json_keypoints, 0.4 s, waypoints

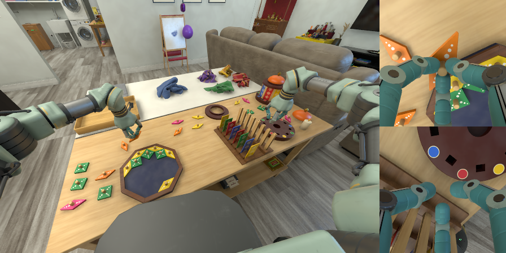R 556 -574 124, 10 -7 -99, -94 -32 -7, 20, tips 0 -18 146, 16 9 147, -16 9 147. L 622 164 98, 12 -6 -99, 25 -96 9, 8, tips 0 12 146, 11 -6 147, -10 -5 147. Base. Head -12 43. Camera 108 -19 586, 71 -15 -68, -21 -98 0
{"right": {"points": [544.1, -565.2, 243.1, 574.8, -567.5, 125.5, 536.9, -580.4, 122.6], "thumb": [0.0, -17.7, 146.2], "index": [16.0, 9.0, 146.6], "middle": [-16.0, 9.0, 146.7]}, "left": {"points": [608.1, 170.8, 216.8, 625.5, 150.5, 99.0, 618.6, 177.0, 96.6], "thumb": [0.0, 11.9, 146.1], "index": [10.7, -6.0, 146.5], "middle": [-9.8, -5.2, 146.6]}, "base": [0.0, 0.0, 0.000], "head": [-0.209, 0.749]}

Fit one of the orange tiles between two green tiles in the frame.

{"right": {"points": [544.6, -618.3, 198.2, 576.7, -622.6, 80.9, 538.8, -635.6, 77.9], "thumb": [0.0, -17.5, 146.2], "index": [15.7, 8.9, 146.5], "middle": [-16.0, 9.1, 146.7]}, "left": {"points": [604.0, 138.5, 216.0, 618.9, 119.6, 98.0, 615.8, 139.3, 96.1], "thumb": [0.0, 6.4, 143.4], "index": [3.2, -1.7, 142.6], "middle": [-2.6, -1.6, 142.9]}, "base": [-0.1, -0.1, 0.000]}
